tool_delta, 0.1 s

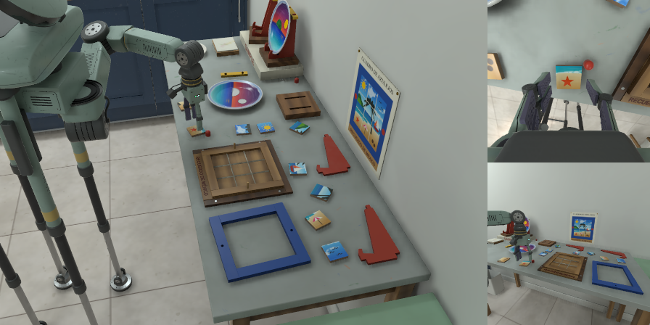R -168 911 1306, 0 100 0, 44 0 -90, 63. Base. Camera 959, 0 64 77, 100 0 0

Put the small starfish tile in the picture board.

R499501516500499501500
